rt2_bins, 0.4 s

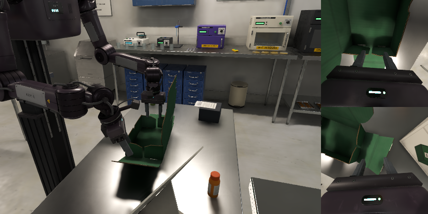R 455 -202 131, 25 22 -94, 48 -87 -7, 54. L 444 134 82, -1 1 -100, -100 -5 1, 53. Base. Camera 718 -722 544, -24 87 -42, 96 26 -1

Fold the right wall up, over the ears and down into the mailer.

0 141 72 112 178 163 68 130 128 128 128 128 128 128 132 128 128 128
